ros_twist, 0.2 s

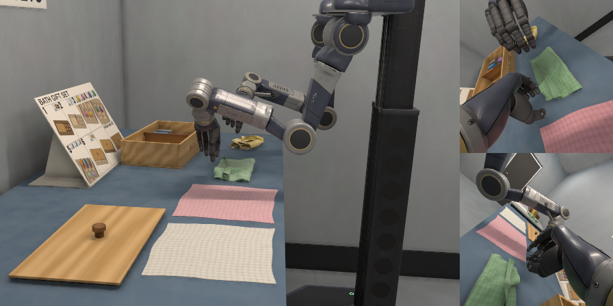R 381 31 159, 17 52 -84, 5 84 53, 36, tips 15 21 124, 21 72 125, 4 72 126, -13 73 122, -28 75 109. L 444 132 87, -6 -1 -100, -1 100 0, 36, tips 15 -21 125, 21 -72 125, 4 -72 125, -13 -73 122, -27 -75 109. Base. Camera 261 1563 475, 9 -96 -26, -100 -10 2

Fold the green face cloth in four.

right_twist: {linear: {x: -0.090, y: -0.119, z: -0.124}, angular: {x: -0.94, y: 0.34, z: 0.33}}
right_gripper: {position: 0.036}
right_thumb: {thumb_x: 0.000, thumb_y: 0.000, thumb_z: 0.000}
right_index: {index_x: 0.000, index_y: 0.000, index_z: 0.000}
right_middle: {middle_x: 0.000, middle_y: 0.000, middle_z: 0.000}
right_ring: {ring_x: 0.000, ring_y: 0.000, ring_z: 0.000}
right_little: {little_x: 0.000, little_y: 0.000, little_z: 0.000}
left_twist: {linear: {x: 0.000, y: 0.000, z: 0.000}, angular: {x: 0.00, y: 0.00, z: 0.00}}
left_gripper: {position: 0.036}
left_thumb: {thumb_x: 0.000, thumb_y: 0.000, thumb_z: 0.000}
left_index: {index_x: 0.000, index_y: 0.000, index_z: 0.000}
left_middle: {middle_x: 0.000, middle_y: 0.000, middle_z: 0.000}
left_ring: {ring_x: 0.000, ring_y: 0.000, ring_z: 0.000}
left_little: {little_x: 0.000, little_y: 0.000, little_z: 0.000}
cmd_vel: {linear: {x: 0.000, y: 0.000}, angular: {z: 0.00}}
